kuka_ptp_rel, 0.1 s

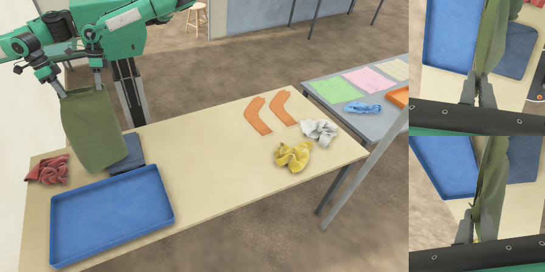R joints 81 68 -65 129 -89 85 -27, 482 -261 1282, 26 24 -94, -97 7 -25, 11. L joints 116 7 -103 107 95 -65 12, 479 -123 1281, 25 -20 -95, -97 -5 -25, 6. Torso joints 840. Base. Camera 1458 -4 1870, -66 23 -72, 35 94 -2

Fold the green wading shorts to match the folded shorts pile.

R: GRIP(6.5)
L: PTP_REL {A1 -0.03, A2 0.02, A3 -0.04, A4 0.08, A5 -0.07, A6 0.04, A7 0.07}
L: GRIP(6.6)
